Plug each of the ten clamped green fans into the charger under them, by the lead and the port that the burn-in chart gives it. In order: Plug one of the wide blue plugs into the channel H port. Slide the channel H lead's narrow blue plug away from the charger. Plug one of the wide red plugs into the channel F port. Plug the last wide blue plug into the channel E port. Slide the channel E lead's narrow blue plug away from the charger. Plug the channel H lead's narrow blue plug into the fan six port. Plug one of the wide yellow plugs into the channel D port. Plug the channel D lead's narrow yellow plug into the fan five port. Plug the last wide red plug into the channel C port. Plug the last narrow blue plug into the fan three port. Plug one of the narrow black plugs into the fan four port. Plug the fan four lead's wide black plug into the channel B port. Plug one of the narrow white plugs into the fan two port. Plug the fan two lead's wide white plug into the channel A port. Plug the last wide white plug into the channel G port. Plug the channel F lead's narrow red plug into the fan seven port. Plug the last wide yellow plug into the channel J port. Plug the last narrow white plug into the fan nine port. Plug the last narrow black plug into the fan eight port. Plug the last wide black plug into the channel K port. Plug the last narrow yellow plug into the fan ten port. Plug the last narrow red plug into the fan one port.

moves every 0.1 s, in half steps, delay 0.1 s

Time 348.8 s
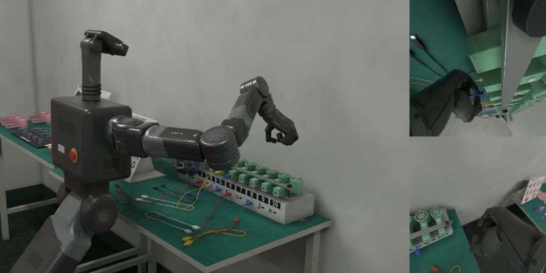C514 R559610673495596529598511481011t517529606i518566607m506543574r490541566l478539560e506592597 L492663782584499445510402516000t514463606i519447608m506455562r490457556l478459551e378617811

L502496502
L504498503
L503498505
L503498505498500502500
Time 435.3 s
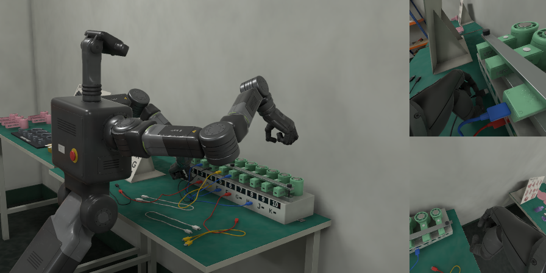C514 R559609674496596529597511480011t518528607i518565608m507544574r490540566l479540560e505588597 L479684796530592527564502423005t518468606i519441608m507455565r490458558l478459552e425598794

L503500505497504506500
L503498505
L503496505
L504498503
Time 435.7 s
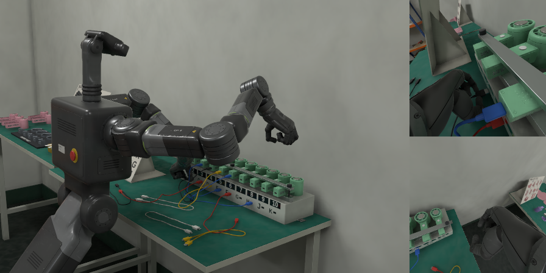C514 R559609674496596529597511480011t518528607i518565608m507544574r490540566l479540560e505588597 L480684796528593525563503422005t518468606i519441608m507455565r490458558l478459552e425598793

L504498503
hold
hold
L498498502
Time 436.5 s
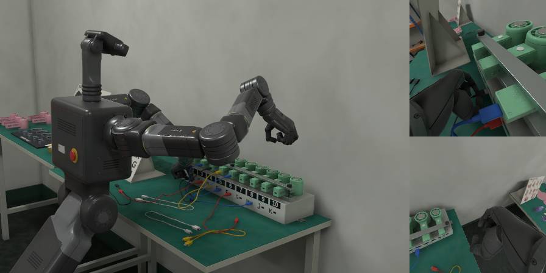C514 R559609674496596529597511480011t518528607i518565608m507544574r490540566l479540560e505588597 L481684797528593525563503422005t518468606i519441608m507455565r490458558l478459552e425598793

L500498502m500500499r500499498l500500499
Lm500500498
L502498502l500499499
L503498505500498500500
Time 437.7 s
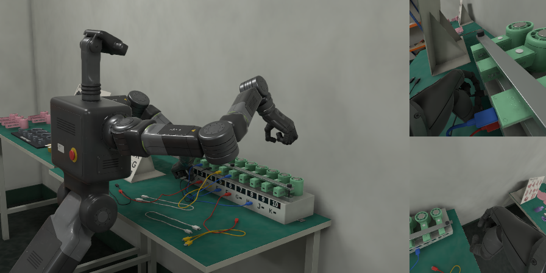C514 R559609674496596529597510480011t518528607i518565608m507544574r490540566l479540560e505587597 L481684798527593526565502424004t515466606i521440608m507455563r490457556l478458551e425600793

hold
hold
hold
hold
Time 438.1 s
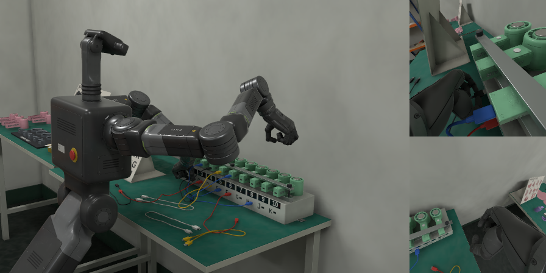C514 R559609673496596529597511480011t518528607i518565608m507544574r490540566l479540560e505587597 L482684797527593526564503423004t516467607i518441608m507455563r490457556l478458551e426600793

L494498501500502500500
L490498498500504500500t504488494i503514492
L487500495500504500500t504489494i503513492
L489500494t502493496i502509495l500500499
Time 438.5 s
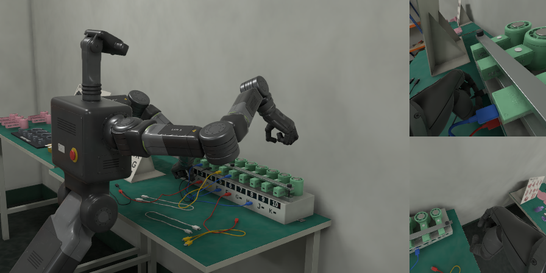C514 R559609674496596529597511480011t518528607i518565608m507544574r490540566l479540560e505587597 L481684797528593526563503422004t518467607i518441608m507455563r490457556l478458551e425600793

L489498494t501496498i501506497r500500499
L491496494
L493496496t501497498
Li500505497
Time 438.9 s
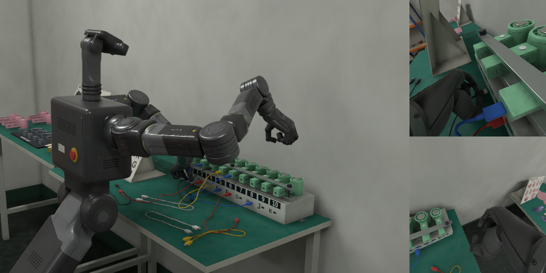C514 R559609674496596529597511480011t518528607i518565608m507544574r490540566l479540560e505587597 L480684796528593526563503422005t518468607i519441608m507455563r490457555l478458550e424600794

hold
hold
hold
hold
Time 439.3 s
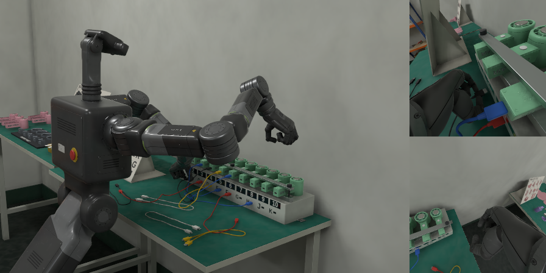C514 R559609674496596529597511480011t518528607i518565608m507544574r490540566l479540560e505587597 L479684796528593525563503422005t519468607i518441608m507455563r490457555l478458550e424599794

hold
L498500502503506496500l501500501
L499500504503514494500
L499500506505518493500t500497498
L501498506504518493500
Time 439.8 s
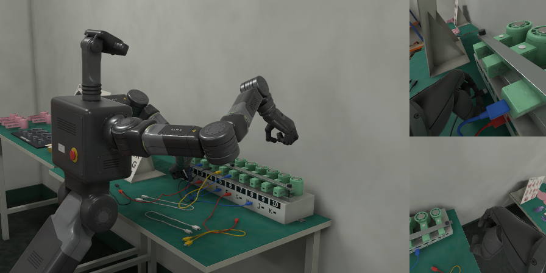C514 R559609674496596529597511480011t518528607i518565608m507544574r490540566l479540560e505587597 L480684796531592525558503419005t519468606i518441608m507455563r490457556l478458551e424599795

L501498504503512494500
L503498505
hold
L502498502
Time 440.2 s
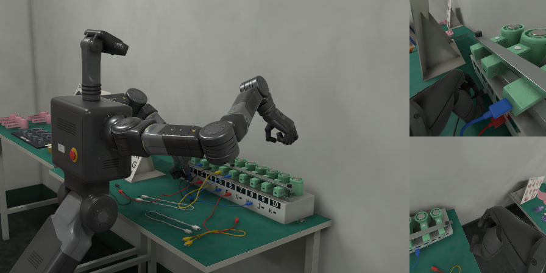C514 R559609674496596529597511480011t518528607i518565608m507544574r490540566l479540560e505587597 L481684797535590525553503415005t519468606i518441608m507455563r490457556l478458551e422598796

L500498502
hold
hold
Lt499496498i501506497
Lt500495497i502507496
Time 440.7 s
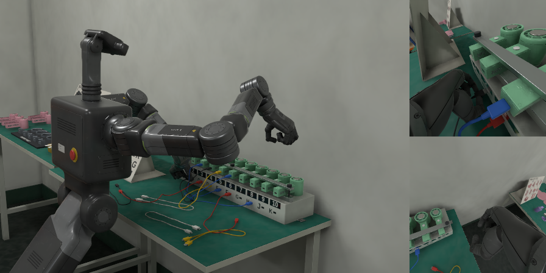C514 R559609674496596529597511480011t518528607i518565608m507544574r490540566l479540560e505587597 L481684797535590525553503415005t519468606i518441608m507455563r490457556l478458551e422598796

L500498502
L502498502t500494497i501508496
L504498503500498500500
L503498505
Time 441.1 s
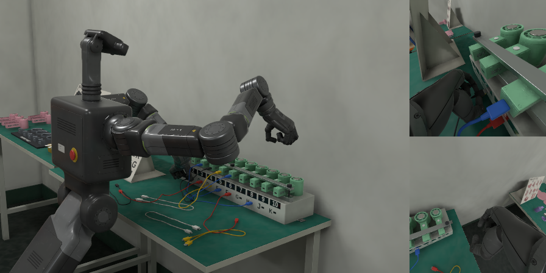C514 R559609674496596529597511480011t518528607i518565608m507544574r490540566l479540560e505587597 L481684797535590525553503415005t518467606i519441608m507455563r490457556l478458551e422598796

L503498505500496500500t501493497i502509495
L503498505500496500500t501491496i502511494
L503498505t502490495i503512493
Lt502488494i503513492
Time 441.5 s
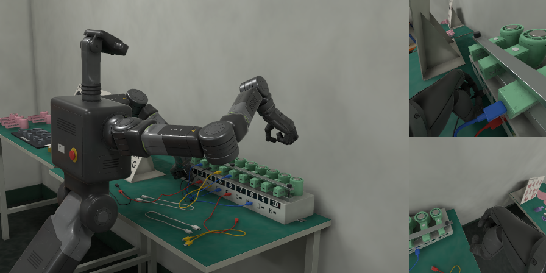C514 R559609673496596529597510480011t518528607i518565608m507544574r490540566l479540560e505587597 L482684798535590525555503416004t517467606i518441608m507455563r490457556l478458551e423599795

Lt503487493i503515491
Lt503486493i500516490
Lt503487494
Li503516490
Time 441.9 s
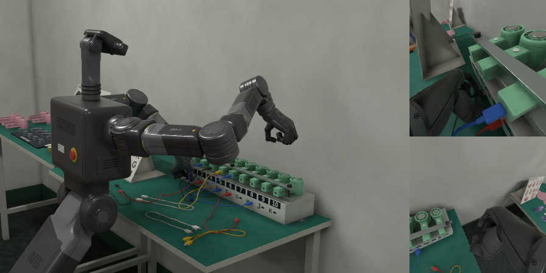C514 R559609674496596529597510480011t518528607i518565608m507544574r490540566l479540560e505587597 L482684798534590526555503417004t517467606i519440608m507455563r490457556l478458551e423599795

hold
Lt504481489i504520486
L502498500t504479487i505521485
L502498498500498500500t504478487i505522485
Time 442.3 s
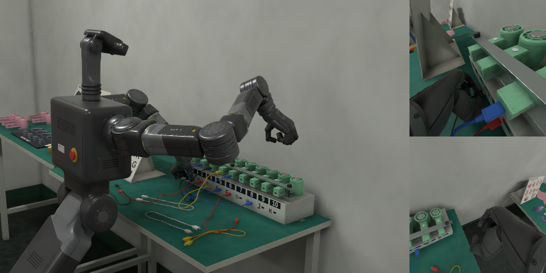C514 R559609673496596529597511480011t518528607i518565608m507544574r490540566l479540560e505587597 L482684798534590526555503416004t517467606i518441608m507455563r490457556l478458551e423599795

hold
L504498501
L506498503500498500500
L509498506500496500500
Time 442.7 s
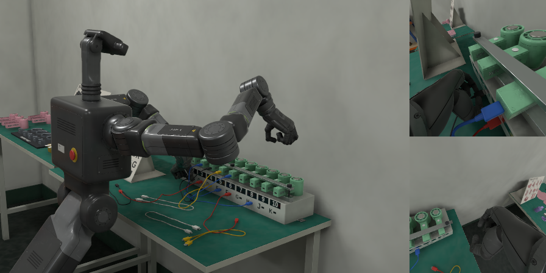C514 R559609674496596529597510480011t518528607i518565608m507544574r490540566l479540560e505587597 L482684798534590526556503417004t517467607i518441608m507455563r490457556l478458551e424599795

L511498508500494500500
L513498509500494498500
L512496511500494498500
L514496511
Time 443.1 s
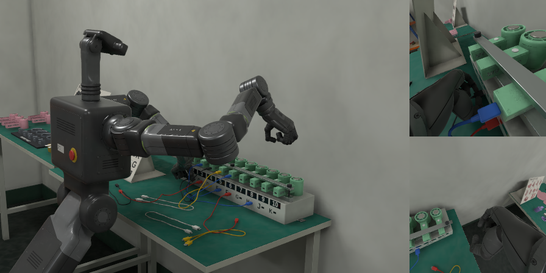C514 R559609673496596529597510480011t518528607i518565608m507544574r490540566l479540560e505587597 L482684798533590527559503419004t517467607i518441608m507455563r490457556l478458551e425600794

L516496513500496500500
L516496511500492500500
L515496507500486498500e508514491
L511498506500494498500e498518500
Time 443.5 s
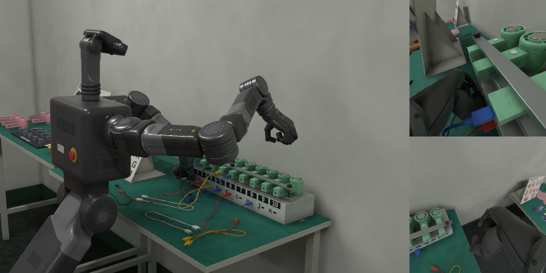C514 R559609673496596529597510480011t518528607i518565608m507544574r490540566l479540560e505587597 L484684799532591528562503421004t515467606i518440609m507455563r490457556l478458551e426601793

L505500507500512500500e485512513
L501498506500522500500
hold
hold
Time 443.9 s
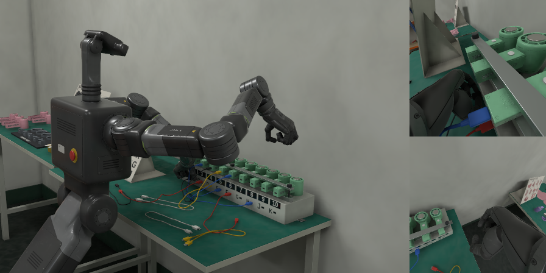C514 R559609673496596529597511480011t518528607i518565608m507544574r490540566l479540560e505588597 L484684800533590527559503419004t516467607i518441609m507455563r490457556l478458551e424603794

hold
hold
L498500500t503488494i503513493
L494498499t500501500i500501500
L496498499i499499500
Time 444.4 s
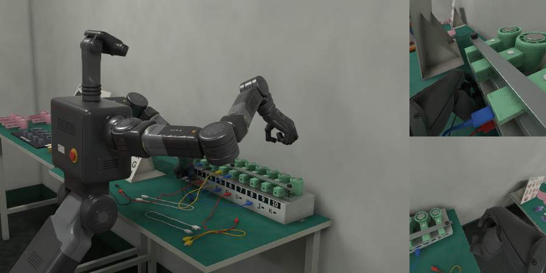C514 R559609673496596529597510480011t518528607i518565608m507544574r490540566l479540560e505588597 L484684799534590527557503418004t518467607i521441609m507455563r490457556l478458551e423602795

L496498497t498502500i497498500
L489500492495498503500t499502500i499497500
L479502484491496506500t500503500i499497500
L473502480488494508500t500506500i498493499m500501504r500502504l500502502
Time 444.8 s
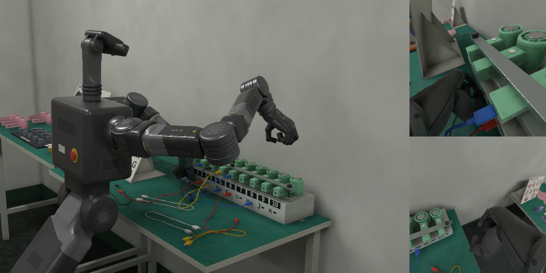C514 R559609674496596529597511480011t518528607i518565608m507544574r490540566l479540560e505588597 L483684798533591526558502419008t516470607i518438609m507455563r490457556l478458551e423602795

L475504481488494508500t501503500i499495499m500502507l501502503
L484502489493496507500m500501509r500502507l501502506
hold
L496498499m500499504r500500503
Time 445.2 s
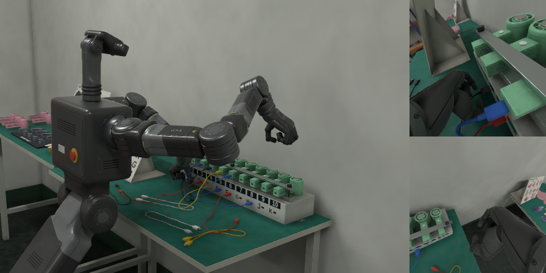C514 R559609674496596529597511480011t518528607i518565608m507544574r490540566l479540560e505588597 L479685795527594521560500420014t517473607i517433608m507457571r490459561l479460555e422602796

Lm500500502r500500502l500500502
Lm500500502r500500502l500500502
Lr500500502e507490495
Lr500500502e517470487
Ll500500501e527452479
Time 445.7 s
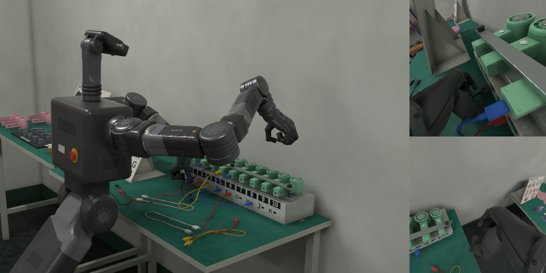C514 R559609674496596529597511480011t518528607i518565608m507544574r490540566l479540560e505588597 L479685795527594521560500420014t517473607i517433608m507457574r490459565l479461559e422602796

Le530446473
L498498500e530446469
Le531450465
Le521464474
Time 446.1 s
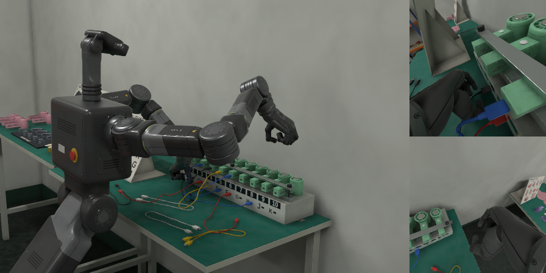C514 R559609674496596529597511480011t518528607i518565608m507544574r490540566l479540560e505588597 L479685795527594521560500420014t517473607i517433608m507457574r490459566l478461560e427592791

hold
hold
hold
hold
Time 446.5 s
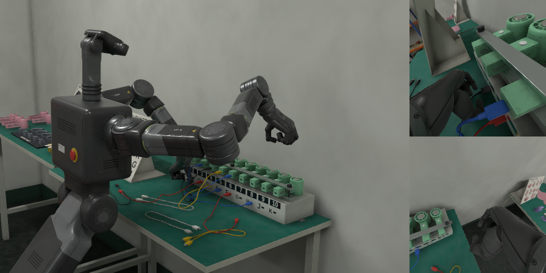C514 R559609674496596529597511480011t518528607i518565608m507544574r490540566l479540560e505588597 L479685795527594521560500420014t517473607i517433608m507457574r490459566l478461560e430588788

hold
L488478498500498500500t500499499i500502499e487492512
L477456493500494500500t501495498i501505498m500500498r500500498l501500499e473486525
L465424491500484498500t500498499i500502499m499500500r500501500l501500500e458484539
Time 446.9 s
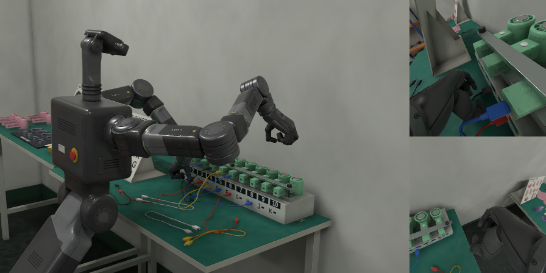C514 R559610674496596529597511480011t518528607i518565608m507544574r490540566l479540560e505588597 L478683795527594521561500421013t517473606i517434608m507457574r490459566l478461560e429588789

L457406490500472498500t501494498i501505498m500500498r500500498l500500498e459472533
L456404487500458498500t500501501i500499501m500500501r500500501l500500501e475462515
Re498496500 L457414479502448500500e490458500
L459438470502442500500l500500501e505466487
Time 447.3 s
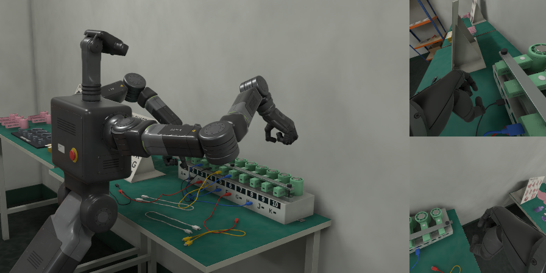C514 R559609674496596529597510480011t518528607i518565608m507544574r490540566l479540560e505588597 L470666793523594526576499435007t518469605i518437607m506457573r490460565l479461559e422582795

L460462464502440500500
L465478462502438500500
L465490461502436500500
L466496457502436500500
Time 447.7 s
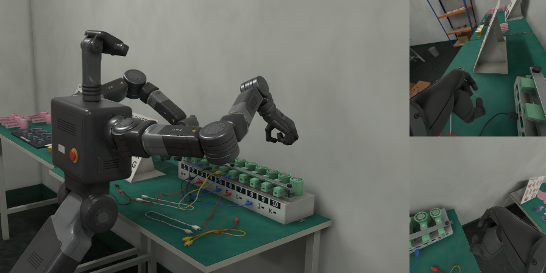C514 R559609673496596529597511480011t518528607i518565608m507544574r490540566l479540560e505587597 L463658786511593535595500470010t517471606i518435608m506457574r490459566l478461560e423578793

L466498455502436500500
L468498455502438500500
L467498459502440500500
L467500459502438500500
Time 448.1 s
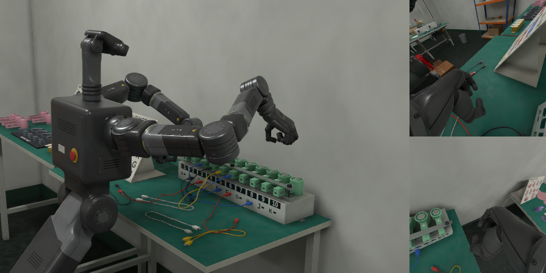C514 R559609674496596529597511480011t518528607i518565608m507544574r490540566l479540560e505587597 L456658778495592538599500512010t517471606i518435608m506457574r490459566l478461560e424581792

L467500459500438500500
L467500459500438500500e485502513
L467504459502438500500e480502517
L467510459502438500500e473512523
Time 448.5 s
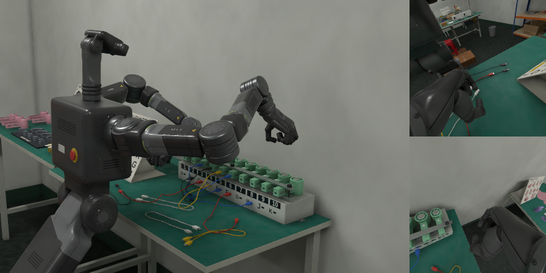C514 R559609674496596529597511480011t518528607i518565608m507544574r490540566l479540560e505587597 L450659769480592534586500551010t517471606i518435608m506457574r490459566l478461560e422583795

L465522461500438502500e468530530
L467542463500440502500e468540530
L468566467500446502500e473546525
L472580474502458500500
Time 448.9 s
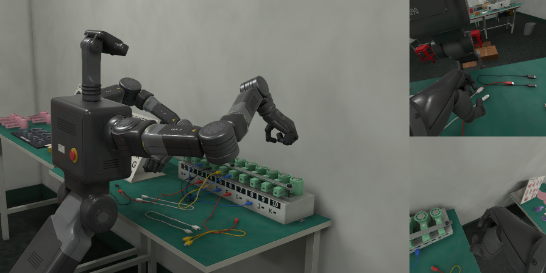C514 R559610674496596529597511480011t518528607i518565608m507544574r490540566l479540560e505587597 L443665761467591524558500581010t517471606i518435608m506457574r490459566l478461560e417587800

L481580484500470500500
L487566491500484500500
L494546497
L498520500
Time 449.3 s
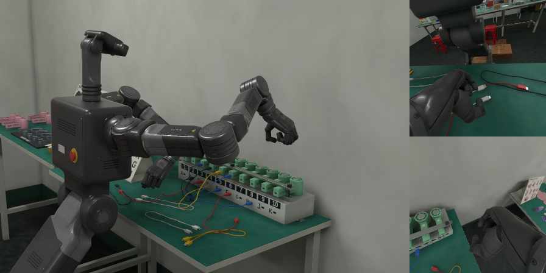C514 R559609674496596529597511480011t518528607i518565608m507544574r490540566l479540560e505587597 L440679758462591518543500590010t517471606i518435608m506457574r490459566l478461560e414597802

L498506500
hold
hold
hold
L496506501500488498500
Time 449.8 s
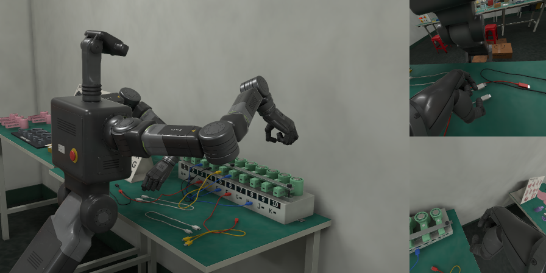C514 R559609674496596529597511480011t518528607i518565608m507544574r490540566l479540560e505587597 L440681758463591518543500590010t517471606i518435608m506457574r490459566l478461560e415598801

L495514503500474498500
L491524506498456498500
L491530506498446500500
L491536506498450500500
